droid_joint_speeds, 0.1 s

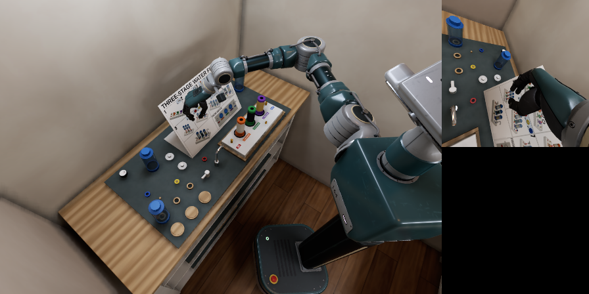R joints 104 90 -108 103 84 -49 8, 500 -427 247, 1 0 -100, 99 13 1, 17, tips 16 33 122, 23 64 124, 6 65 124, -10 40 65, -21 39 58. Torso joints 766. Base. Camera 429 215 954, -2 -57 -82, -100 5 0

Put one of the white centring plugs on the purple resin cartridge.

[0.51, -0.89, -0.62, -0.38, -0.74, -0.39, 1.99, 0.79, -0.016, -0.114, 0.031, 0.016, 0.055, 0.018, 0.000, 0.055, 0.014, 0.005, 0.000, 0.031, -0.004, -0.002, 0.021, -0.031, 0.000, 0.000, 0.00]
